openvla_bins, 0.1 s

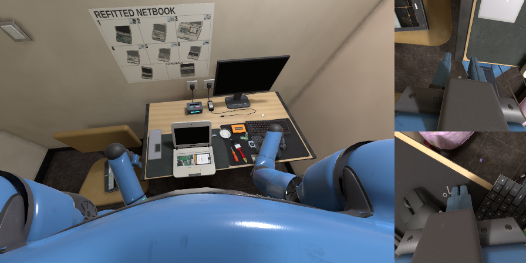R 534 152 885, 42 70 58, -68 66 -31, 3. L -348 197 761, -1 50 87, 100 -6 4, 34. Base. Head -5 60. Camera 1614, 0 -50 -87

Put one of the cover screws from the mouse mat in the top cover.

128 126 125 128 128 128 16 128 128 128 128 128 128 93 128 128 128 128 128
